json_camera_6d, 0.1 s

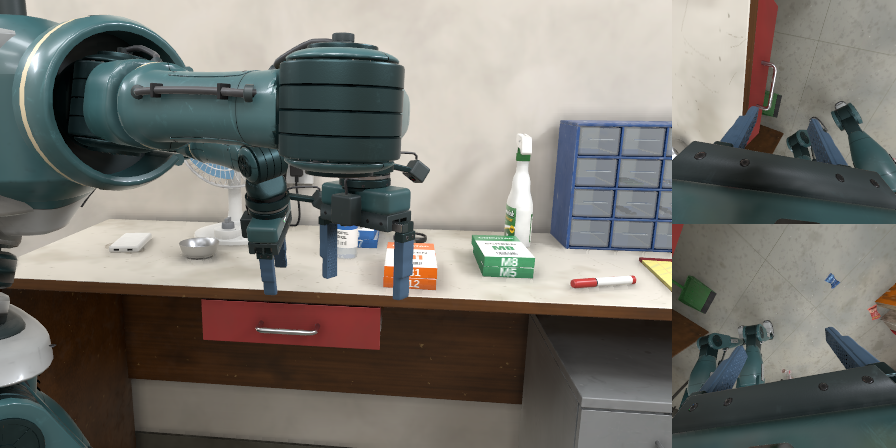R 35 70 752, 0 98 22, 72 15 -67, 110. L -102 84 989, 4 87 50, -13 50 -86, 70. Base. Camera 469, 1 -98 -22
{"right": {"position": [0.035, 0.070, 0.752], "rotation": [0.690, -0.154, 0.707, 0.724, 0.154, -0.673], "gripper": 0.110}, "left": {"position": [-0.102, 0.084, 0.989], "rotation": [0.991, 0.031, -0.131, -0.129, 0.496, -0.858], "gripper": 0.070}, "base": [0.000, 0.000, 0.000]}

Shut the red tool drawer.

{"done": true}
